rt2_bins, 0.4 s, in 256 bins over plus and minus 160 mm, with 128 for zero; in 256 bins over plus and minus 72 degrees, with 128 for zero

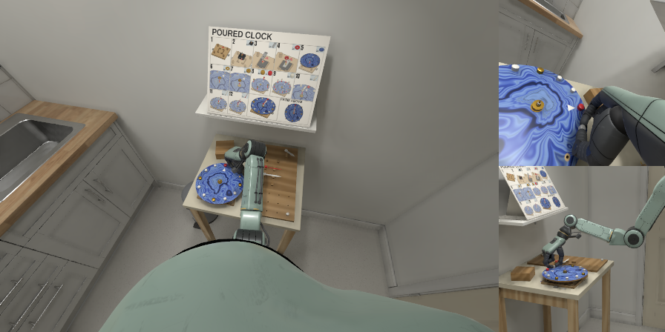R 673 -122 40, 0 0 -100, 91 41 0, 1, tips 22 41 128, 25 69 131, 8 54 78, -13 51 69. Base. Head -17 53. Camera 101 -22 822, 58 -18 -80, -30 -96 0

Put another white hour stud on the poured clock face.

0 128 128 128 128 128 128 249 128 125 129 128 131 129 128 128 128 128 128 128 128 128 128 128 128
